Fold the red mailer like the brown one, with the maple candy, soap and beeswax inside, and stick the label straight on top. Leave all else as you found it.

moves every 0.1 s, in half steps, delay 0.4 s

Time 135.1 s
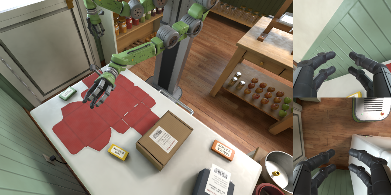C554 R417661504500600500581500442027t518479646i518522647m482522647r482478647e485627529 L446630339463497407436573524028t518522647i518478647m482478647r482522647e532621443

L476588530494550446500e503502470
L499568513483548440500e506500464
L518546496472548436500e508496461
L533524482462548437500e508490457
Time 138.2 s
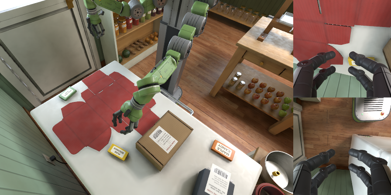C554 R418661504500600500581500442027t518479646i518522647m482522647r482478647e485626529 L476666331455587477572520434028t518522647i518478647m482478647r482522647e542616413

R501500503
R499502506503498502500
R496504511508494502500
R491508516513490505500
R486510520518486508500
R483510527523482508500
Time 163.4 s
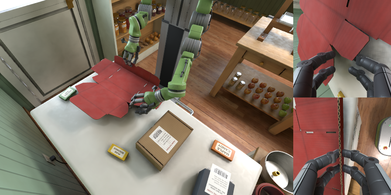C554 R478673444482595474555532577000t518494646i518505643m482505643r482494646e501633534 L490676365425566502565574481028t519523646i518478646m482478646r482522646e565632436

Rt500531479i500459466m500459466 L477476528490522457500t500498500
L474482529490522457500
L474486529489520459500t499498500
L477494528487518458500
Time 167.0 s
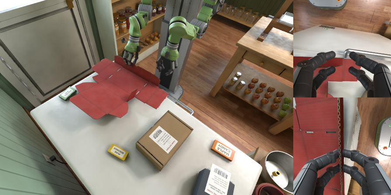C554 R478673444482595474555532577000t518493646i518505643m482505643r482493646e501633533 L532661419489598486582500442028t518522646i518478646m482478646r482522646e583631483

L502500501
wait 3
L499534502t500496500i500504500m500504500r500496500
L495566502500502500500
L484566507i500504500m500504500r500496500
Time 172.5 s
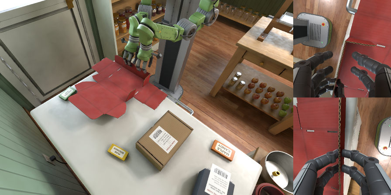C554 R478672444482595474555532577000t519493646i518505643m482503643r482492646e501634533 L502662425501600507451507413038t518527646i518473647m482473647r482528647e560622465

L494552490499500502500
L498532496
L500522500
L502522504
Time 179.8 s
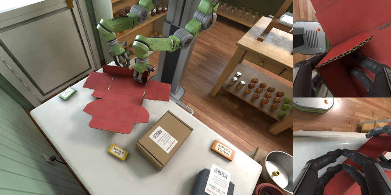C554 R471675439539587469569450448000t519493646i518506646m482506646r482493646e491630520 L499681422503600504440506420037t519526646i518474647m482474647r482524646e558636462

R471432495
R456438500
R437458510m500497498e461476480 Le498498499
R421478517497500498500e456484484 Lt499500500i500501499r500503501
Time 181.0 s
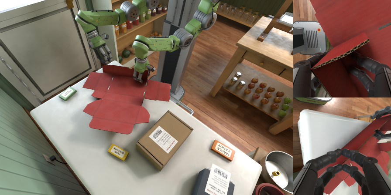C554 R441667441542581459566441453000t519493646i518506646m482506646r482494646e476624515 L499681422504600504440506420037t518526647i518473647m482474647r482525646e558636462

R503500499
Li500503500
R490492481499496506500t500500499i500498499m500498499r500501499 Li500504500
R470476448493486517500t500493500i500506500m500506500r500493500 Lt500500499
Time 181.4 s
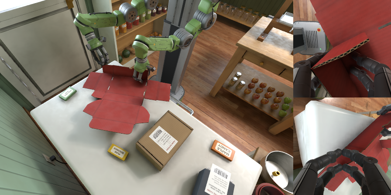C554 R438670442542578455566439456000t519493646i518506646m482507646r482494646e473627516 L499681422504600504440505420037t518526647i518473647m482474647r482526647e558636462

R461474423488480525500t500486501i500514501m500515501r500484501
R468486411488480530500t500486501i500516501m500517501r500483501 Li500503499
R481498409489486531500t500491500m500512501r500488501
R491506410489490531500i500505500m500505500r500495500
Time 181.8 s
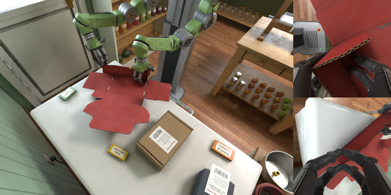C554 R436669439541579455569441458000t519492646i518506646m482507646r482493646e473626515 L499681422504600504440505420037t518526647i518474647m482474647r482526647e558636462

R499514412490492529500m500501500r500499500
R501516413491492527500r500501500
R501518413491492527500t500501500m500499500 Li500503499r500502501
R503520414490492529500
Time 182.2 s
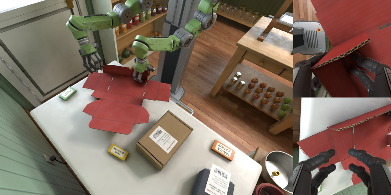C554 R429667420530583453584454473028t519478647i518522647m482523647r482477647e466622503 L499681422504600504440506420036t518526646i518474647m482474647r482526646e558636462

R503522426492494526500i500499500r500501500
R503526446495496518500m500499500
R503530470496498511500m500499500r500501500 Lr500501501
R503530490r500501500
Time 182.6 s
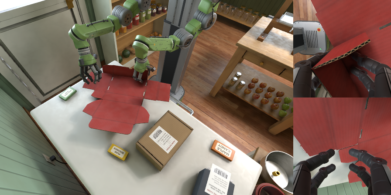C554 R428671401517585450594470481028t519478646i518522647m482523646r482477647e466621493 L499681422503600504440506420036t518526646i518474647m482474647r482527646e559636462

R502524504
R503512511
R501506519502504501500
R496504528503508499500t500499501
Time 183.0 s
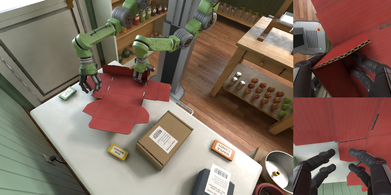C554 R428677390509585448597481485027t519479646i518521647m482522646r482478647e467619486 L499681422503600504440506420036t518526646i518474647m482474647r482527646e559636462

R494504536505514498500 Li500502499
R491504541505516498500 Lr500500501
R490504550505518498500t501497501
R490504554506520497500
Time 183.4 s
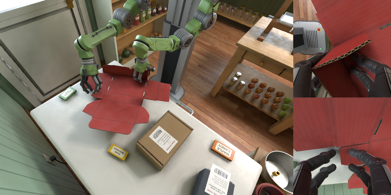C554 R428679393507585448597481483025t518480646i518521647m482521646r482479647e468621488 L499681422503600504440505420036t518526646i518474646m482474647r482527647e559636462

R492504555506522497500 Li500501500
R495506554506522497500 Li500500501r500503501
R496506555506520497500t500496501 Li500499501r500504501
R498506556506520497500 Lr500505501
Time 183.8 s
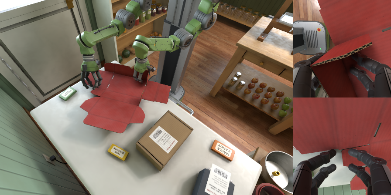C554 R425679401502587450594481471025t518481646i518521647m482521646r482479647e471626493 L499681422503600505440506420035t518526646i518475646m482474647r482525647e559636462

R500506557506520497500 Li500499500
R503506555506520497500 Lr500506501
R505506549505518496500t501496501
R504506541505516496500 Lr500506501
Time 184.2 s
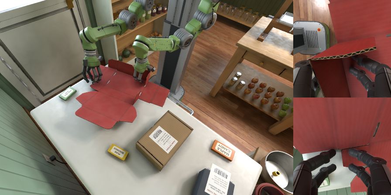C554 R424679412496588453588481456025t518480646i518521647m482521646r482479647e474630501 L499681422504600505440506420035t518526646i518475647m482474647r482524646e559636462

R505506532505512496500
R503506523504508498500 Lr500506501
R500496512504504498500 L502506501
R496480502504502498500 L502516501r500505502
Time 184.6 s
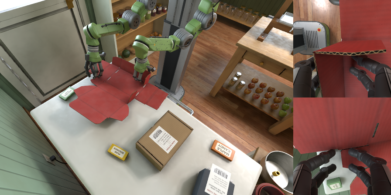C554 R424679423491590457581481444026t518479646i518521647m482521646r482479647e478634507 L499681422504600505440506420036t518526646i518474647m482474647r482525646e558636462

R507466511503502495500t501498501 L502522501t500500501
R531464538504502493500t500502500
R548470562505500491500 Lt500503502r500509503
R555470570507500492500t499503499 Lt500504502r500510503
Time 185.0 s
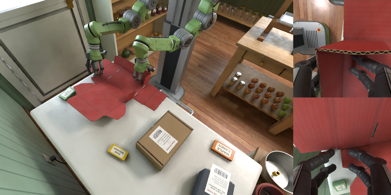C554 R424679426491591460578481440028t519477647i518521647m482521646r482479647e480634510 L499681422503600504440505420035t518525646i518474647m482474647r482525646e558636462

R555470570507500492500 Lt500505502r500511503
R556474568508500493500
R557476569509500496500e542500544 Lt501505502r500511503
R557478569512498500500e542502544 Lt501506502r500512503
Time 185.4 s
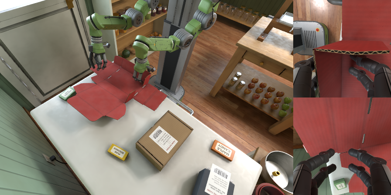C554 R431671436495592462576479439027t519478647i518521647m482521646r482479647e483633514 L498682421503600503440504420033t518523646i518474647m482474647r482523645e558636462

R557484569515496502500 Lr500512504
R560490568519494506500 Lt500506503r500511504
R560492568522492510500 Lt500507503
R559494570524492511500
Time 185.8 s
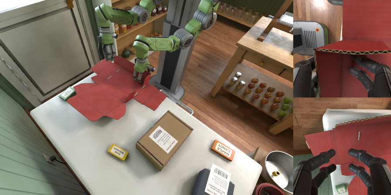C554 R443666451497594467575481437026t518479647i518521647m482521646r482479647e492634524 L498682422502600503440504420034t518524646i518474647m482474647r482524646e558636462

R545496555518494508500 Lt500507502
R520498525510496503500 Lr500510503
R505502503 Lt500507501
R500502496503500499500
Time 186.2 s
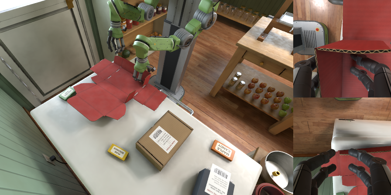C554 R456663466492598479579494439026t518479647i518521647m482521646r482479647e502633534 L498681422502600503440503420034t519524647i518474647m482474647r482526647e559636462

Lt499507501
hold
hold
hold
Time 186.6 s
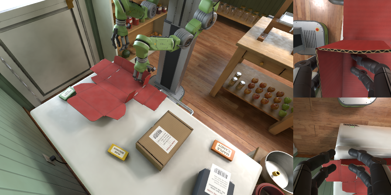C554 R461663472489598485580500440026t518479647i518521647m482521646r482479647e506631540 L498681422502600503440503420035t519525647i518474647m482474647r482527647e559636462

R502502501
Lr500509503
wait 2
R495536493t500505500i500494500m500495500r500505500
R493568487
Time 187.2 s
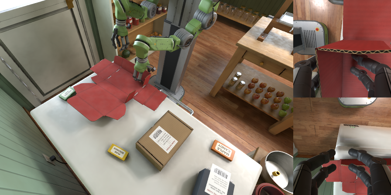C554 R461663472489598486580500440026t518479647i518521647m482521646r482479647e506631540 L498681422502600503440503420036t518527647i518474647m482474647r482526647e559636462

R502570480t500505500i500494500m500495500r500505500
R510550474t500505500i500494500m500495500r500505500 Lt500505501
R494524469497498498500t500505500i500494500m500495500r500505500
R471502465492498493500t500505500i500494500m500495500r500505500
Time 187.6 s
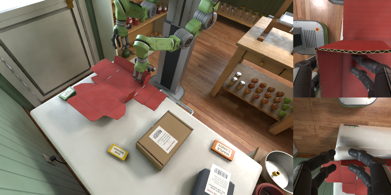C554 R461666472489598486580500440024t518480647i518520647m482520646r482480647e506633540 L498681422502600503440503420037t518527647i518474647m482474647r482526647e559636462

R458488460487500486500t500505500i500494500m500495500r500505500
R456482457481498480500t500505500i500494500m500495500r500505500 Lt500504501
R456484452483496474500t500505500i500495499m500495500r500506500 Lr500509502
R460488445488498473500t500504500m500495500r500506500
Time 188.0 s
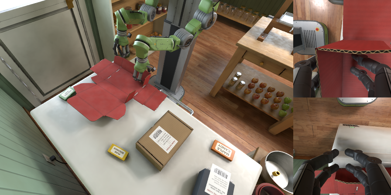C554 R461677467490598485581499441009t518487647i518513647m482514647r482486647e505637539 L498681422502600503440503420037t518527647i518474647m482474647r482526647e559636462

R475490438496498475500t500502499i500496498m500498499r500502499
R494492434502496476500t500505498i500492497m500495498r500506497 Lt500503501
R503494433504496477500m500495498 Lr500508503
R510496437504498477500m500495498
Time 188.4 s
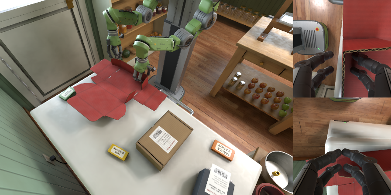C554 R452674458505597474580481443000t518493647i518507647m482509647r482492647e497635530 L498681422501600503440503420037t518527647i518474647m482474647r482527647e559636462

R528498447500498479500
R546502459495498484500e498504483 Le497500498
R557508472493500487500
R562514484491500488500t500504498i500494497
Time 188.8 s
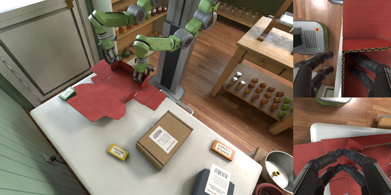C554 R450672445524594475576466445000t518494647i518506647m482506646r482494646e485629516 L498682422502600503440503420036t518526646i518474647m482474647r482526646e559636462

R560518499493500492500 Lt500504502
R556520511496500495500m500496498
R534514510498500496500t500504498
R511506504i500495497r500505498
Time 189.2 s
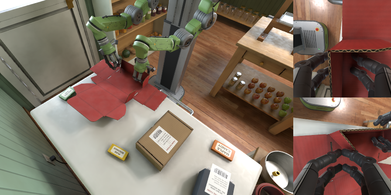C554 R458672435536589474572455447000t518494647i518506647m482506646r482494646e483628511 L498682422502600503440503420036t518526646i518474647m482474647r482526646e559636462

Rt500503498 Lt500504501
R499496497
R492470493i500495498
R483440490 Lt500504501
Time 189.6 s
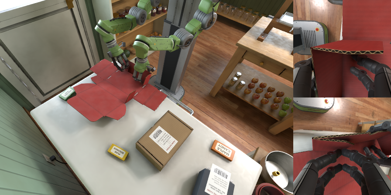C554 R469675436540587470570450449000t518493647i518506647m482506646r482494646e489632516 L498681422502600503440503420036t518526647i518474647m482474647r482526647e559636462

R469432494
R454442499 Lr500509503
R434460506
R420480512498500499500 Lt500503501
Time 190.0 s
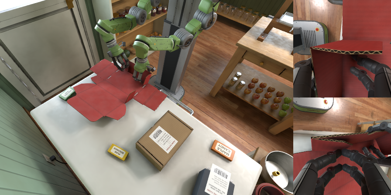C554 R469673436541586470569450449000t518493646i518506646m482506646r482494646e488630516 L498681422502600503440503420036t518526647i518474647m482474647r482526647e559636462

R419508514490502497500r500504498
R421534513483504497500
R425552510480504498500t500502498
R433554508480504495500m500497498
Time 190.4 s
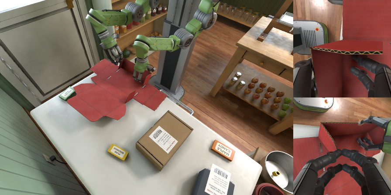C554 R459660436541586470570450449000t518493646i518506647m482506646r482494646e482623512 L498681422502600503440503420036t518526647i518474647m482474647r482526647e559636462

R460536505488504498500t500502499i500496498
R487514499495502502500i500496498
R501502498 Lr500510503
hold
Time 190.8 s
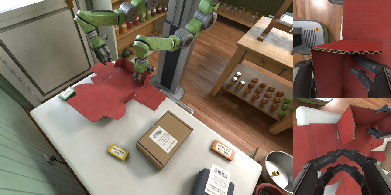C554 R442666439542582461567443453000t518493646i518506647m482506646r482494646e473625512 L498681422502600503440503420036t518526647i518474647m482474647r482526647e559636462

R496500495500504500500
R468504475493520496500t500498499i500502499m500501499r500499499
R438508456485538494500t500490500i500511500m500509500r500490500 Lr500510503
R425508446483544490500t500485501i500517501m500514501r500485501
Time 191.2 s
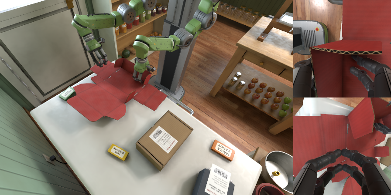C554 R436670439543579455566439456000t518493646i518505646m482507646r482494646e471627513 L498681422502600503440503420036t518526647i518474647m482474647r482526647e559636462

R426510444481544489500t500487501i500515501m500513501r500486501 Lt500503501
R433518444483538490500m500508501
R448526445488528493500t500499500i500503500
R472526448492516498500r500499500
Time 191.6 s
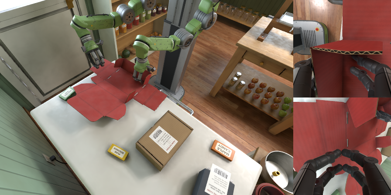C554 R429671434538575446558435450003t518490646i518508646m482509645r482492646e468628513 L498681422502600503440503420036t518526647i518474647m482474647r482526647e559636462

R497526452
R515518460i500499500 Lt500503501
R527504469
R530486480505498503500t500501500m500499500r500501500 Lr500511503
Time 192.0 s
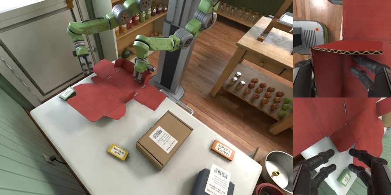C554 R415674422527565429538425446029t518477647i518522647m482521646r482478647e461628509 L498681422502600503440503420036t518526647i518474647m482474647r482526647e559636462

R527472488511492504500i500499500
R527462492522484510500
R532456493530480517500t500502500
R535460490534476521500
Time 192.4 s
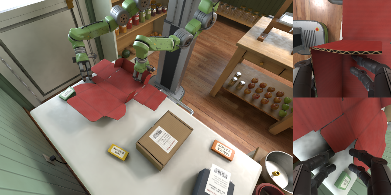C554 R416678413525564428537424446028t518478647i518522647m482521646r482478647e461627505 L498681421502600503440503420036t518526647i518474647m482474647r482526646e559636462

R536468486537476523500
R537476484539476524500
R537484484539478524500t501502499
R535490483539480524500
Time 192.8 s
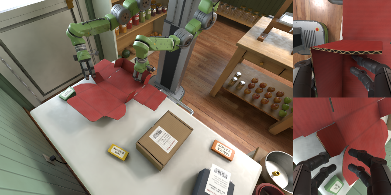C554 R423671412526576440548436440027t518478647i518521647m482521646r482479647e463623501 L498681422502600503440503420036t518526647i518474647m482474647r482526646e559636462

R534496485538482526500t501503499
R537500487533484530500
R542506487525486533500t500502499 Lr500511503
R552510490501494531500
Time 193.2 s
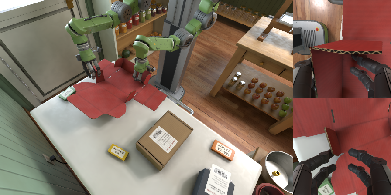C554 R430666410519593468568464436027t518478647i518521647m482521646r482479647e466613490 L498681422502600503440503420036t518526647i518474647m482474647r482526646e559636462

R558516496477498528500
R557524498464500523500t499501500 Lr500512503
R551530492461502517500
R542544487461502512500t500499500
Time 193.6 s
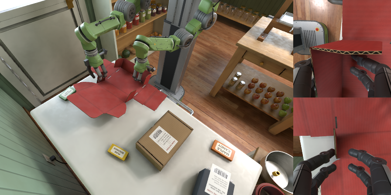C554 R437666407500600493580496440025t519480646i518521647m482521646r482479647e473608480 L498681421502600503440503420036t518526647i518474647m482474647r482526646e559636462

R530550487464502512500t500499501
R519542495478502506500
Rt500499500r500506499
R509520505500500496500r500508498
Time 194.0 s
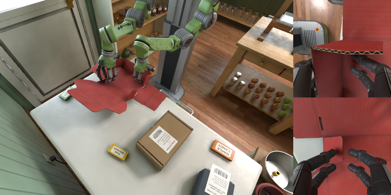C554 R448669405482594471581497441024t518481646i518521647m482521646r482478647e487625493 L498681422502600503440503420036t518526647i518474647m482474647r482526646e559636462

R497500501500500496500r500502499
R489482507517500491500 Lr500513503
R477466512533498486500r500498500
R464460514541498484500t500500501r500499501
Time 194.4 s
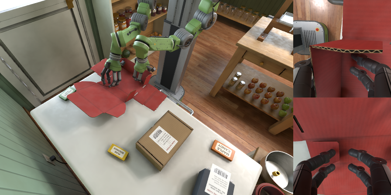C554 R452676402476586456581493441026t518479647i518521647m482521646r482478647e492634502 L498681422502600503440503420035t518526646i518474647m482474647r482525646e559636462

R456468517542500482500e449422428
R462482518540500479500e449422432
R470494520537500475500e447422435
R477502521538500473500
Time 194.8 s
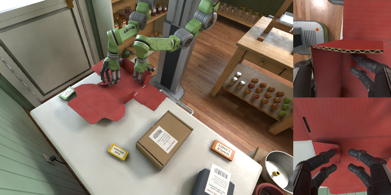C554 R450672404481592466581495441026t518479646i518521647m482521646r482480646e489629496 L498681422502600503440503420036t518526646i518474647m482474647r482526646e559636462

R482504520534500476500
R490500513521500484500
hold
Lr500514503
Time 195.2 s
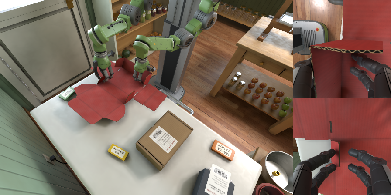C554 R442668409496600495580500441026t518479647i518521647m482521646r482479647e478612482 L498681422502600503440503420036t518526646i518474647m482474647r482526646e559636462

hold
hold
R498500499 Lr500514503
hold
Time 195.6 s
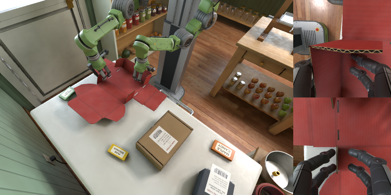C554 R440669413509599511581500441026t518479647i518521647m482521646r482479647e471600473 L498682421502600503440503420035t518525646i518474647m482474647r482525646e559636462

R498498499 Lr500514504
hold
hold
hold
R495502502t500506500i500495500m500495500r500506500 Lr500515503
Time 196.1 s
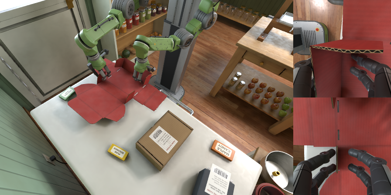C554 R440669413509599511580500441026t518479647i518521647m482521646r482479647e471600474 L498682422502600503440503420036t518526646i518474647m482474647r482526646e559636462

R490504501502502501500
R490504501502504501500t500506499i500495500m500495500r500506499
R494500503t500506499i500495500m500495500r500506499
R495500504t500506500i500495500m500495500r500506500
R495500504i500495500m500495500
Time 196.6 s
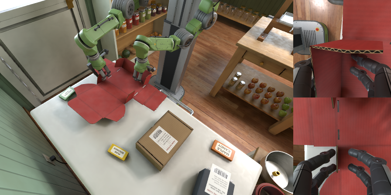C554 R440669413509599511580500441024t518480647i518520647m482520646r482480647e470600473 L498681422502600503440503420036t518526646i518474647m482474647r482525646e559636462

R494500503t500505500i500495500m500495500r500505500 Lr500516503
R495502504t500505500i500495500m500495500r500505500
R496500502t500505500i500495500m500495500r500505500
R499500502497500501500t500501500i500499500m500499500r500502500
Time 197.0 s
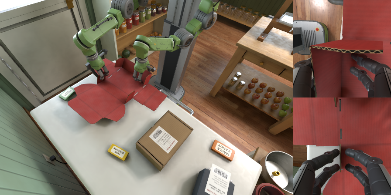C554 R438669413508599512579500439009t518489647i518514647m482513647r482488646e470599473 L498681422502600503440503420036t518526646i518474647m482474647r482526646e559636462

R503500506489500507500t500505497i500491496m500492496r500507496
R508498514480500514500t500511494i500484492m500484492r500515492
R514496520476500518500t500514492i500480489m500480489r500519489
R516496521472500521500i500481490r500518490
